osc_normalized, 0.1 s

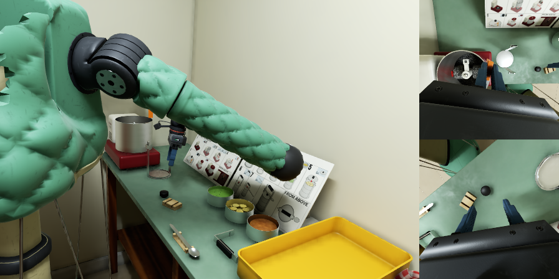R 510 -215 1000, -12 14 -98, 89 46 -4, 60. L 768 12 1200, 25 -27 -93, -83 -55 -7, 11. Base. Camera -617 -657 1442, 93 23 -27, 26 -96 7

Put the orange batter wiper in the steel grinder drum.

[-0.050, 0.023, -0.058, -0.006, -0.054, 0.274, -0.09, 0.088, 0.066, -0.035, -0.021, 0.030, 0.128, 1.00, 0.000, 0.000, 0.000]
